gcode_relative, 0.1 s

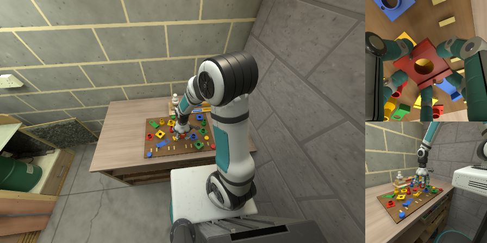R 441 128 121, 0 0 -100, -26 97 0, 59, tips 0 -39 147, 32 -10 146, 21 30 146, -21 30 146, -33 -10 147. Base. Head -7 54. Camera 13 179 876, 58 -7 -81, -12 -99 0

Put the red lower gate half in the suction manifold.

G91 G1 X21.5 Y-4.4 Z9.5 A0.0 B0.0 C-0.9 S43.8
